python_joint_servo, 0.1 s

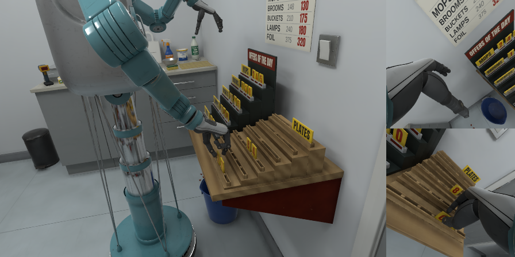R joints 29 64 -92 105 -21 -47 111, 321 -338 62, 9 -1 -100, 99 -10 9, 5, tips 15 32 124, 16 62 125, 7 43 74. L joints 48 46 -38 129 43 -101 53, 432 221 398, 0 0 -100, -100 0 0, 96, tips 15 12 123, 21 -106 124, 4 -106 125. Torso joints 543. Base. Camera 164 -1015 479, 11 90 -42, 98 -16 -9
right.servo_j([0.501, 1.120, -1.598, 1.825, -0.375, -0.812, 1.940])
right.gripper.move(0.005)
right.move_thumb(0.015, 0.032, 0.124)
right.move_index(0.016, 0.062, 0.125)
right.move_middle(0.007, 0.043, 0.074)
left.servo_j([0.831, 0.809, -0.669, 2.249, 0.744, -1.759, 0.930])
left.gripper.move(0.096)
left.move_thumb(0.015, 0.012, 0.123)
left.move_index(0.021, -0.106, 0.124)
left.move_middle(0.004, -0.106, 0.125)
torso.move(0.543)
base.move(0.000, 0.000, 0.000)

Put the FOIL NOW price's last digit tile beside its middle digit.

right.servo_j([0.489, 1.102, -1.594, 1.796, -0.389, -0.805, 1.953])
right.move_thumb(0.015, 0.033, 0.124)
